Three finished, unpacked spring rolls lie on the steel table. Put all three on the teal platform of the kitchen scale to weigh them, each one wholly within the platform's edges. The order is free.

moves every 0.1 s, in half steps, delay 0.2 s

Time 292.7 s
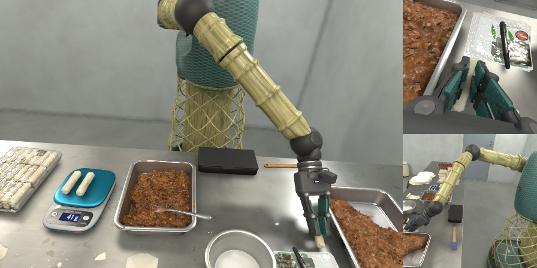C532 R591642365511569428401512496013e501532457

R476424505e473438509
R460418504e462426513
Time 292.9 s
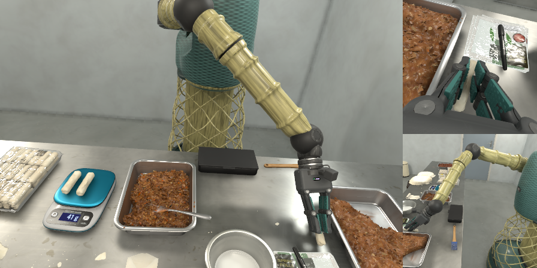C532 R591638365511569428401512496013e499529458

R441424509500500502500e446426515
R419442514500502502500
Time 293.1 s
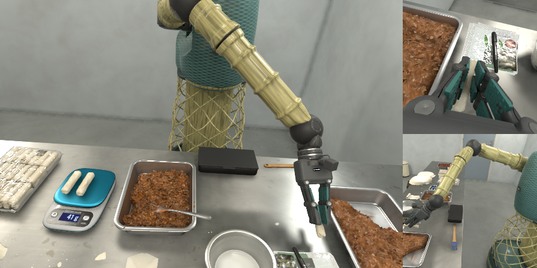C532 R588630366511569428401512496013e496523459

R406464518500502502500
R398484518501500504500
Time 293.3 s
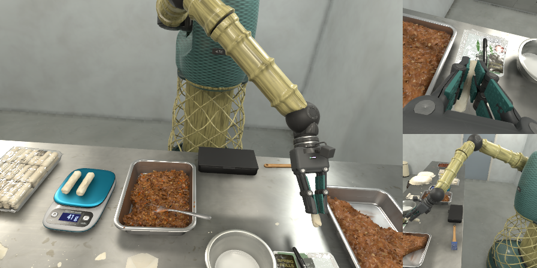C532 R582621367511569428401511496013e490514460

R396496518501500504500
R394500520
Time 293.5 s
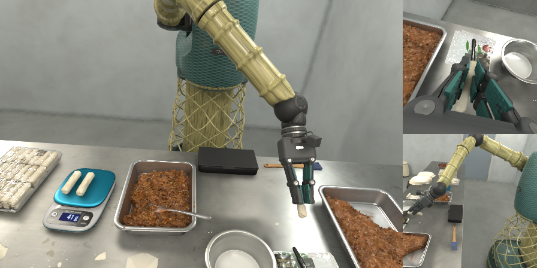C532 R571617369510569428401511497013e481508461

R396502520501502504500e421474515
R396502520e426476518
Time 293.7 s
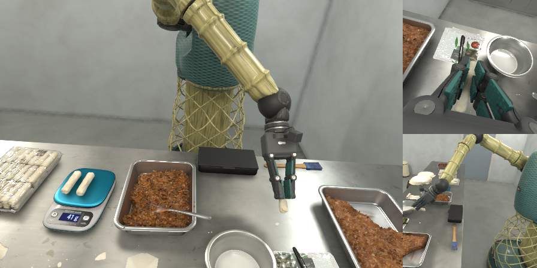C532 R560616370509569428401509497013e472505462

R396500520
R396500520503500504500
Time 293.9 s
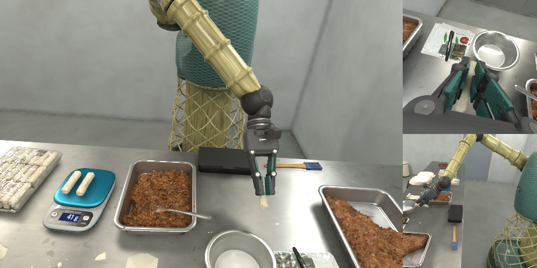C532 R548617373508569428400509497013e463502464

R396500518
R398502520501502504500
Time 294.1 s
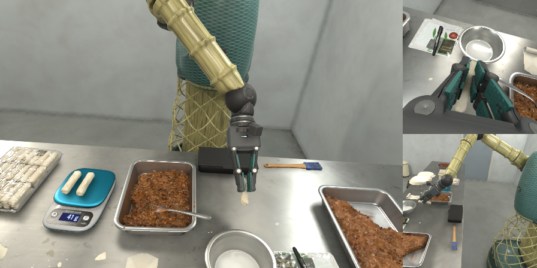C532 R537617375507569428400508497013e454500466

R396502522501502504500e424486531
R396500520e425484535
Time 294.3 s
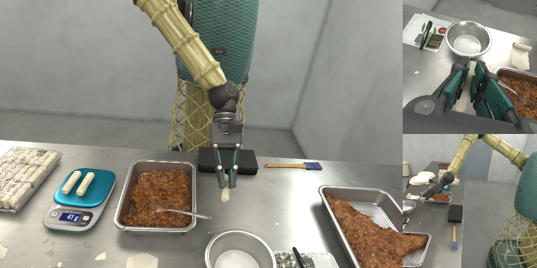C532 R525616377507569428400507497013e444499469

R396498520501500504500
R398500520
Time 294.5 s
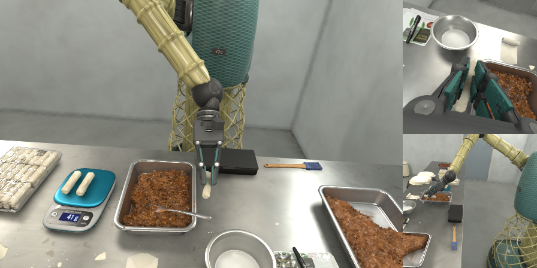C532 R514617379505570428400506498012e436498472

R396500520501502504500
R396500520
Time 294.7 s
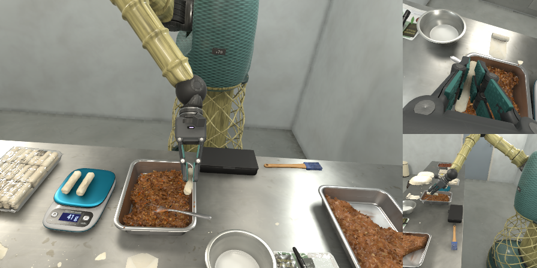C532 R502617381505570428400504498012e427496476

R398500520
R398502520501500504500e436494547
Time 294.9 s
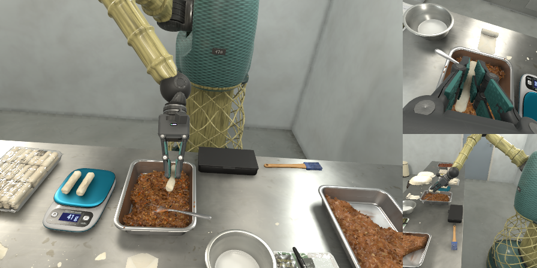C532 R491617384504570428400503498012e418496481

R398502520e442492548
R398504520501502504500
